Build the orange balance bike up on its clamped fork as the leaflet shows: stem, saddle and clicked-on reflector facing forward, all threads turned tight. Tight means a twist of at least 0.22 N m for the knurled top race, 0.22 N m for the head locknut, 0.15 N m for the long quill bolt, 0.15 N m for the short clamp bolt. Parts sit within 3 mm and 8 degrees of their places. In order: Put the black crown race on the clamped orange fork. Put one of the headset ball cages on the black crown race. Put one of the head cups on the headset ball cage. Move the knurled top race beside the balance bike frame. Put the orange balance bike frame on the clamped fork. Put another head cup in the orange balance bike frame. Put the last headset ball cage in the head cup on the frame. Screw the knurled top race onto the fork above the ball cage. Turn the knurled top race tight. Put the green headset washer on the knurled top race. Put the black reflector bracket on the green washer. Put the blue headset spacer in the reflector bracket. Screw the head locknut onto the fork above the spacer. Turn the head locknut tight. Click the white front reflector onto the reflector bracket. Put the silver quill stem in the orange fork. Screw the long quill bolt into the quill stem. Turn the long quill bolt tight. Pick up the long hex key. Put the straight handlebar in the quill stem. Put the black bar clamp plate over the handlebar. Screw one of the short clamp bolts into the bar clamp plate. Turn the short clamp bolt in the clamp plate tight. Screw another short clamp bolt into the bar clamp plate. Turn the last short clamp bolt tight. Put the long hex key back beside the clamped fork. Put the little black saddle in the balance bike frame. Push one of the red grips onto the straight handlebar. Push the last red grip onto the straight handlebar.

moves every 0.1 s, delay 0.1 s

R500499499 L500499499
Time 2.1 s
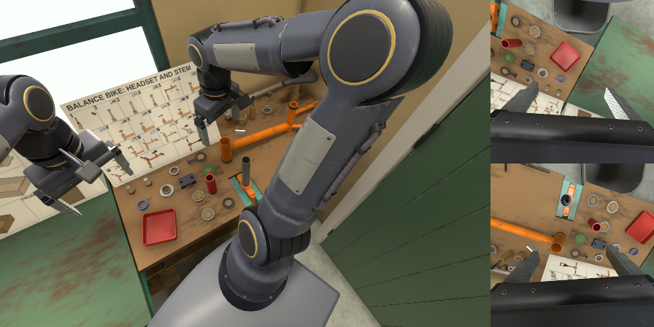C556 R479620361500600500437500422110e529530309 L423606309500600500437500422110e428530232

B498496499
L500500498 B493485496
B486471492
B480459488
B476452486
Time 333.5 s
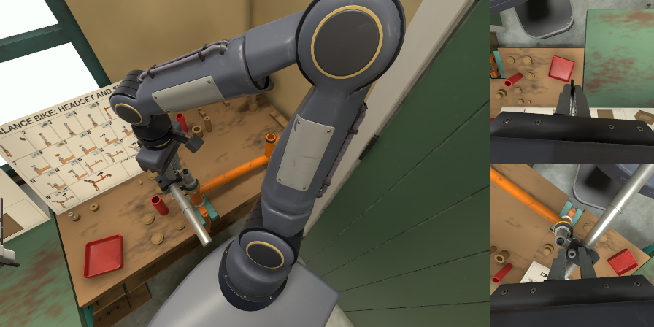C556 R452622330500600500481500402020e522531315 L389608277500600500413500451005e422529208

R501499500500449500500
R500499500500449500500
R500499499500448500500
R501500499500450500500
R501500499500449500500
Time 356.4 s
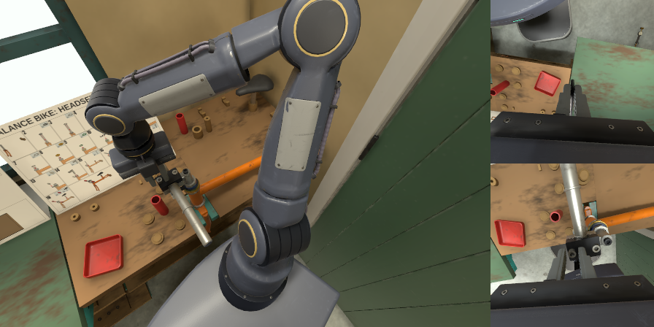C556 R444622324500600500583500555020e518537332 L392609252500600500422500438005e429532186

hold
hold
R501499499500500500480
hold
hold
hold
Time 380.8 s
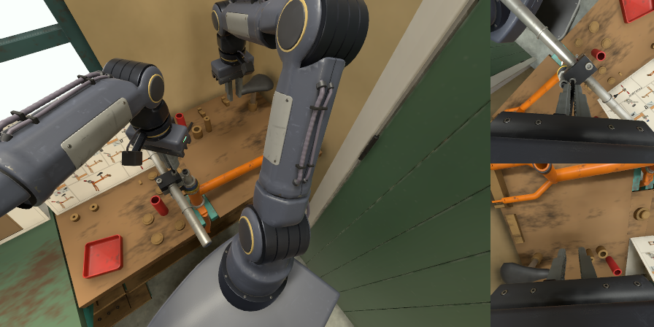C556 R487623399500600500416500446020e520538332 L452616331500600500404499528005e432540256

L500502498500516500500
L500502498500515499500
L500502498500510500500
hold
hold
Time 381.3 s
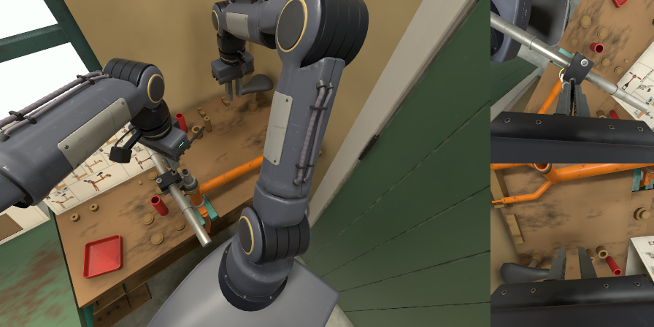C556 R487623399500600500416500446020e520538332 L453616330500600500413500550005e430541257

L500502498500501500500
L500502498500506500500
L500502498500513500500
L500501498500516500500
L500501498500516500500
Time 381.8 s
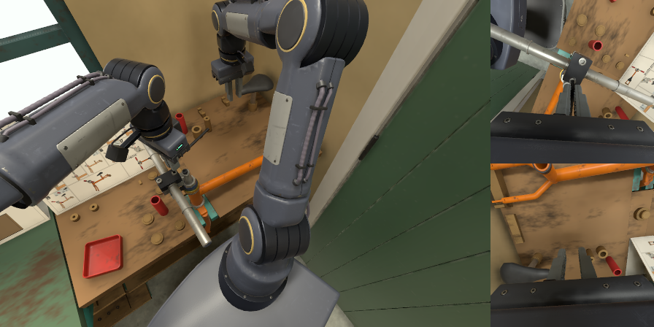C556 R487623399500600500416500446020e520538332 L453616330500600500421500561005e429541257

L500502498500516500500
L500502498500517500500
L500502498500517500500
L500501498500516500500
L500501498500516500500
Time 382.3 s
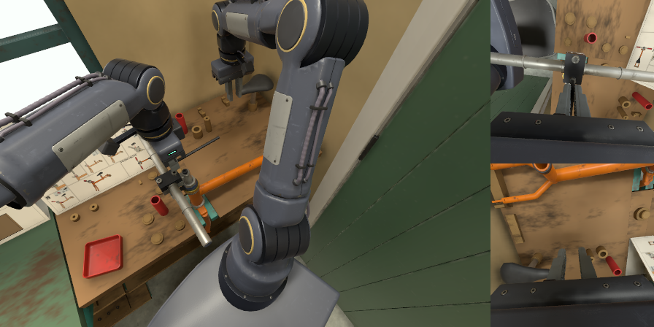C556 R487623399500600500416500446020e520538332 L453616330500600500442500581005e427542257

L500502498500516501500
L500502498500512501500
L500501498500509500500
L500501498500507500500
L500502498500506501500
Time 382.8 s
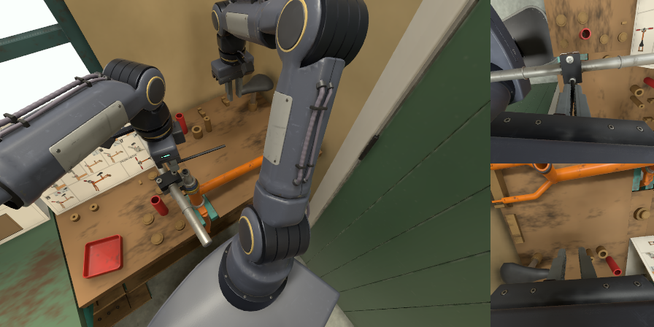C556 R487623399500600500416500446020e520538332 L453616330501600500461500592005e425543257

L500502498500506501500
L500501498500506500500
L500502498500506500500
L500502498500506500500
L500502498500506501500
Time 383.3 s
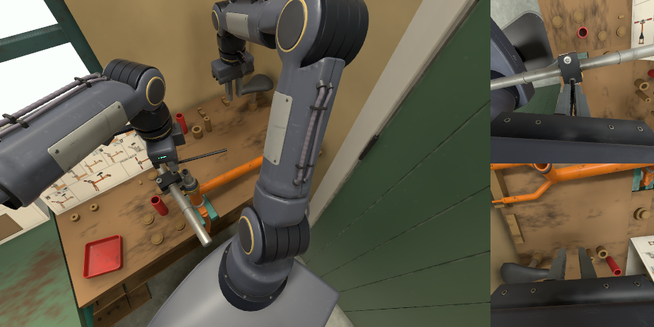C556 R487623399500600500416500446020e520538332 L453616330500600500471500596005e425543258

L500502498500506501500
L500501498500506500500
L500502498500506500500
L500502498500506500500
L500502498500506501500
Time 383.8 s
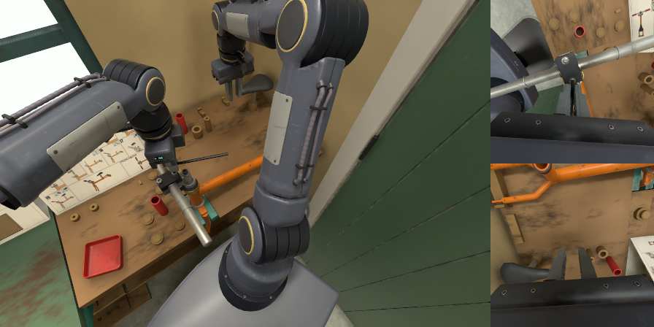C556 R487623399500600500416500446020e520538332 L453616329501600500480500598005e424543258

L500502498500506501500
L500502498500506500500
L499502498500506500500
L500502498500506500500
L500499499500498500500
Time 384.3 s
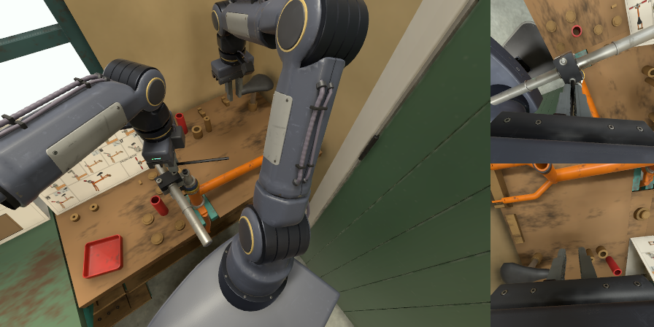C556 R487623399500600500416500446020e520538332 L453616329500600500490500600005e423544258

hold
hold
hold
hold
L500499498501507500500
L500499498501513500500
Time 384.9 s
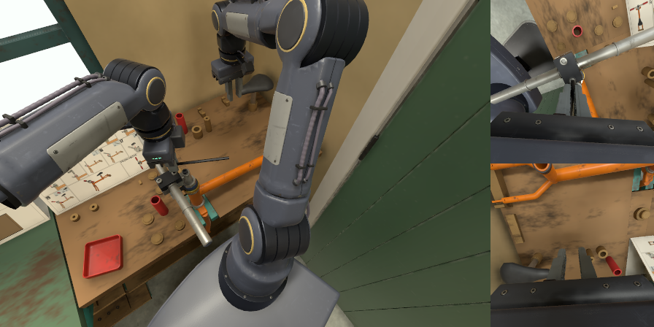C556 R487623399500600500416500446020e520538332 L453616329500600500489500599005e424544258

L500499498500510500500
hold
hold
L500499499501497500500
L500499499501494500500
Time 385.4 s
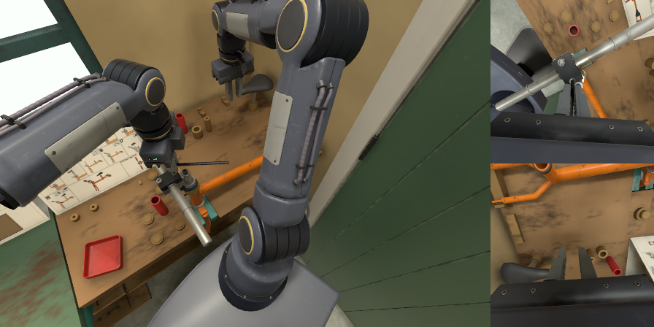C556 R487623399500600500416500446020e520538332 L453616329501600500499500600005e423544258

L500497499500493500500
L500495499500494501500
L500489499500496501500
L499485498501495500500
L497486496501483499500
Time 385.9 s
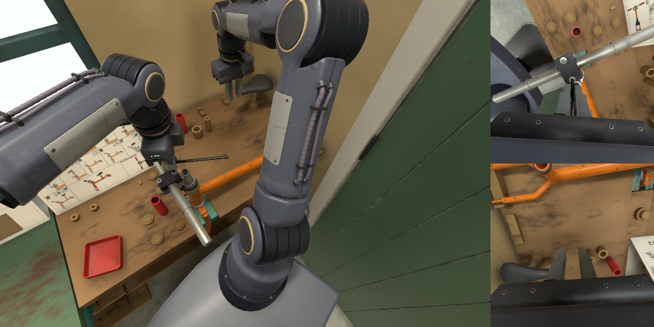C556 R487623399500600500416500446020e520538332 L453613329500600500488500599005e424543257

L494489495500469500500
L493492495500462500500
L494494495500461500500
L494496495500461500500
L494498496500460500500
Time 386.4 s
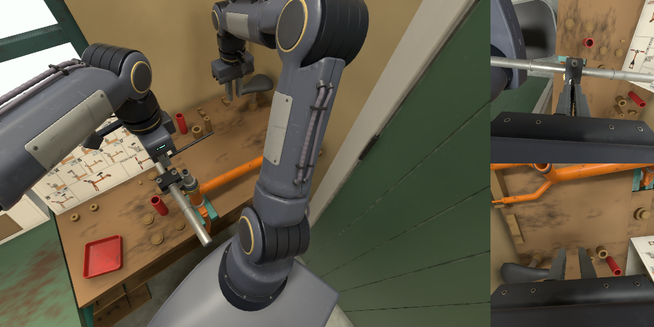C556 R487623399500600500416500446020e520538332 L450608328500600500434500575005e426540253

L494498496500461500500
L495498496500461499500
L495499496501460500500
L494499496501460500500
L494499496500461500500
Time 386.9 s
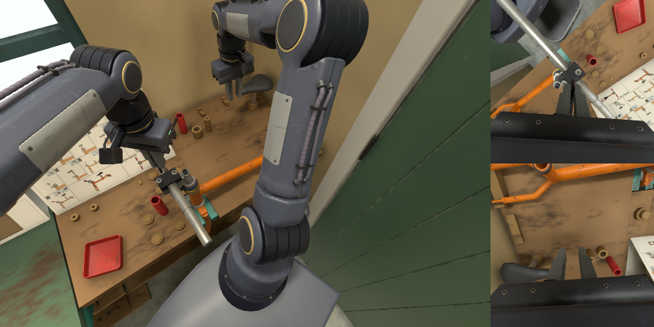C556 R487623399500600500416500446020e520538332 L447608326500600501401500510005e430537250

L494501495500462500500
L494505495500461500500
L493507495500463500500
L494509496500472500500
L497511497501484500500
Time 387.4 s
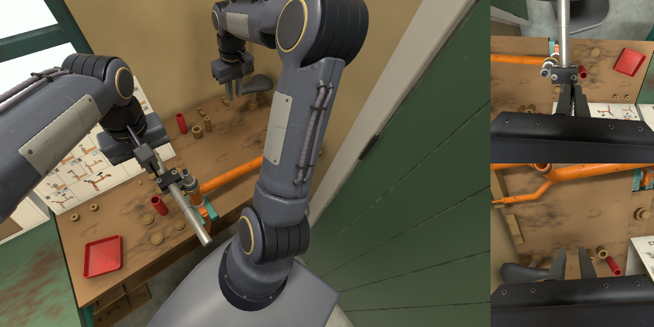C556 R487623399500600500416500446020e520538332 L443610325500600500417500444005e434536248

L498508498501492500500
hold
hold
hold
L501501499
L501504498
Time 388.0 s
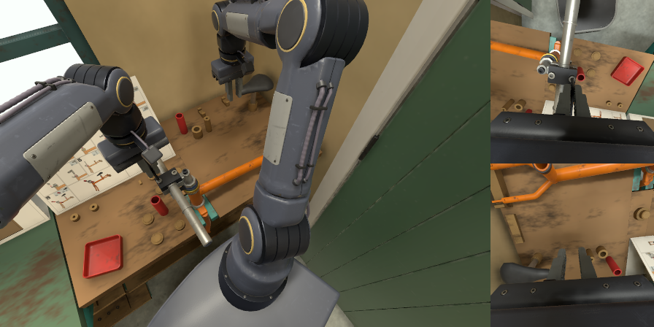C556 R487623399500600500416500446020e520538332 L443613324500600501424500435005e434535248

L501505498500504500500
L501504499500510500500
L501503499500515500500
L501503499500517500500
L500502499500516500500
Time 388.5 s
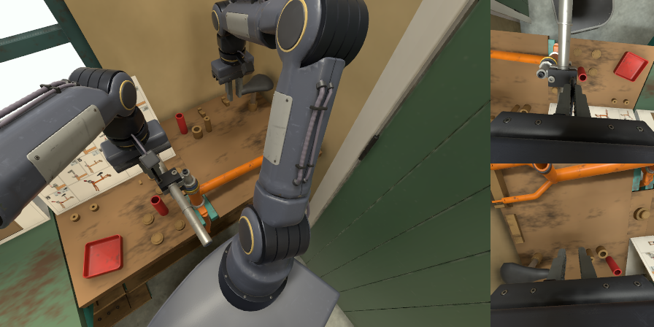C556 R487623399500600500416500446020e520538332 L443615325500600501416500446005e433536249

L500502499500516500500
L500502499500517500500
L501501498500517500500
L501500498500516500500
L501501498500516500500
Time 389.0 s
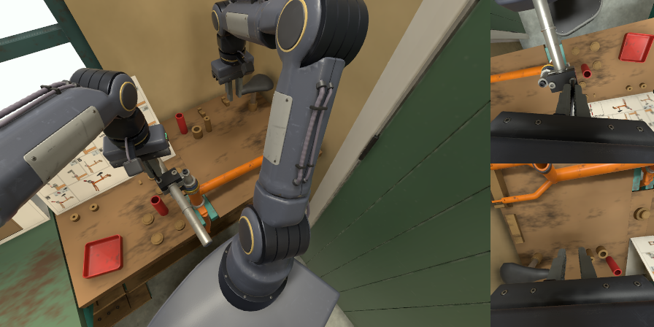C556 R487623399500600500416500446020e520538332 L443615325500600501403500474005e431537249

L501502498500517500500
L501502498500517500500
L501502498500515500500
L501502498500510500500
L501502498500507501500
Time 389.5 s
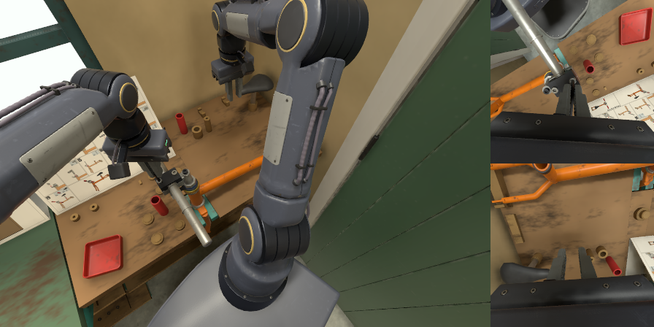C556 R487623399500600500416500446020e520538332 L444616325501600501400501502005e429537250

L501502498500506501500
L500499499500499500500
hold
hold
hold
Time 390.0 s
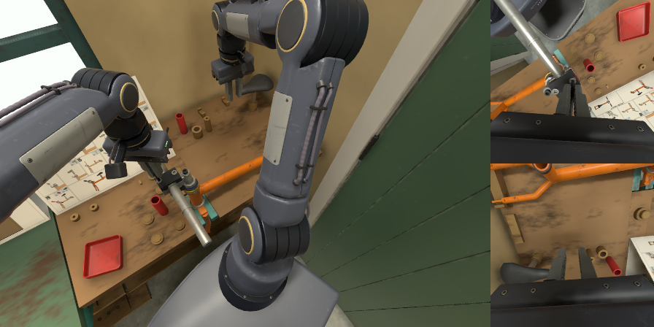C556 R487623399500600500416500446020e520538332 L444615325500600501400500506005e428537250

hold
L501499498501507500500
L501499498501513500500
L501499499500510500500
hold
hold
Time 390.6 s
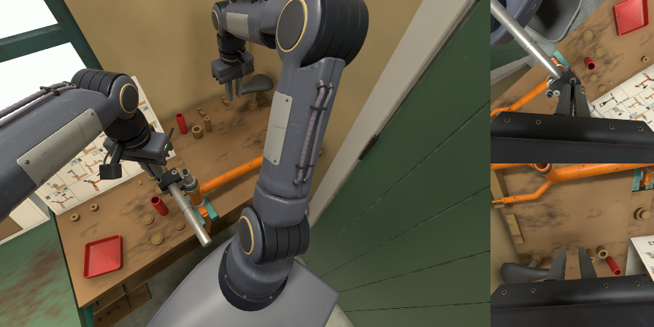C556 R487623399500600500416500446020e520538332 L444616325500600501401500517005e428537250

L501499498500508500500
L501499498500513500500
L501499498500510500500
hold
hold
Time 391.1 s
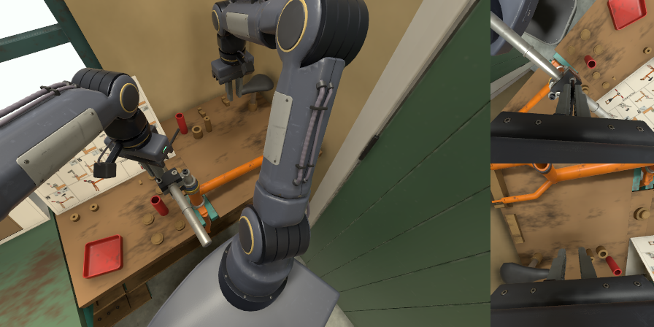C556 R488623399500600500416500446020e520538332 L444616325501600501404500529005e427538250

hold
hold
L500499498500506500500
L501499498500510500500
L501499498500508500500
hold
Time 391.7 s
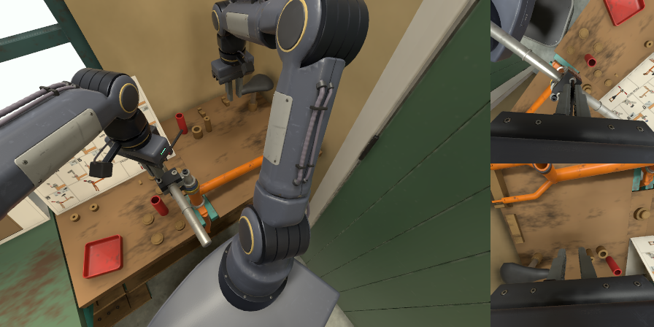C556 R488623399500600500416500446020e520538332 L444616325501600501407500536005e426538250

L500499499
hold
R499498497500499500500
R493495491501493498500 L500499499501497501500
R485490483502486496500 L500499499501494501500
R476484474504478494500 L500498499500493500500
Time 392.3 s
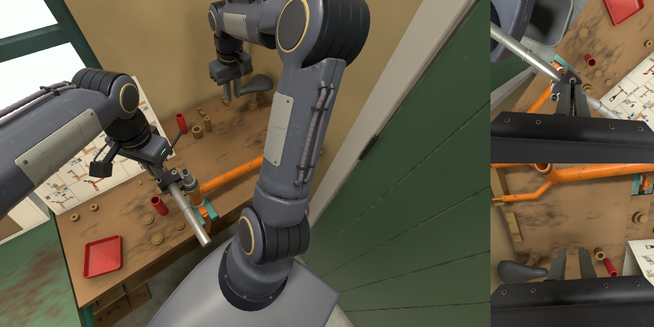C556 R485622396502600501420502440020e520538331 L444616325500600501406500535005e426538250

R469480467504472492500 L500496499500494500500
R466478463505468490500 L500492498
R464477462505466490500 L498488498501498499500
R464477463506465491500 L490483500499496492500
R467479467508465493500 L481481502496492484500
